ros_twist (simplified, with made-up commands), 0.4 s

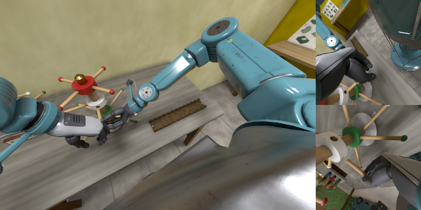R 418 42 209, 9 99 9, 1 9 -100, 8, tips 14 37 124, 21 59 125, 4 60 125. L 326 76 260, 4 25 -97, 10 96 26, 20, tips 15 -29 124, 21 -64 126, 4 -64 126. Base. Head -32 53. Camera 134 -39 588, 51 -32 -80, -53 -85 0

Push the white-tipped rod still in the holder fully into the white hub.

right_twist: {linear: {x: 0.030, y: -0.005, z: 0.001}, angular: {x: 0.01, y: -0.03, z: -0.04}}
right_gripper: {position: 0.000}
right_thumb: {thumb_x: 0.000, thumb_y: 0.000, thumb_z: 0.000}
right_index: {index_x: 0.000, index_y: 0.000, index_z: 0.000}
right_middle: {middle_x: 0.000, middle_y: 0.000, middle_z: 0.000}
left_twist: {linear: {x: 0.025, y: 0.021, z: -0.083}, angular: {x: 0.00, y: 0.00, z: 0.00}}
left_gripper: {position: 0.019}
left_thumb: {thumb_x: 0.000, thumb_y: 0.000, thumb_z: 0.000}
left_index: {index_x: 0.000, index_y: 0.000, index_z: 0.000}
left_middle: {middle_x: 0.000, middle_y: 0.000, middle_z: 0.000}
cmd_vel: {linear: {x: 0.000, y: 0.000}, angular: {z: 0.000}}
head: {pan: 0.00, tilt: 0.00}
